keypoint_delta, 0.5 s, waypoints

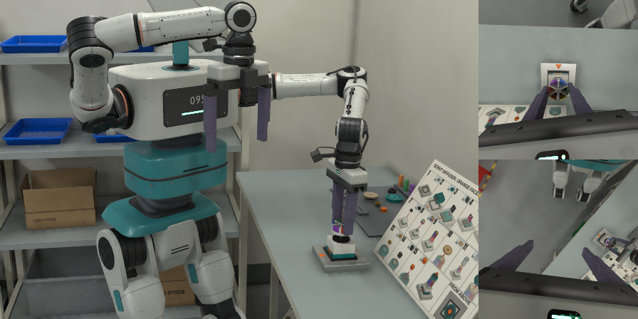R 1 348 1178, 0 100 0, 78 0 62, 128. L 278 630 1365, 0 100 0, -32 0 95, 50. Base. Camera 1514, 0 31 95, 100 -1 0

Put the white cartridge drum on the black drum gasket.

R500500500 L500519501497500508504500489 B500500500
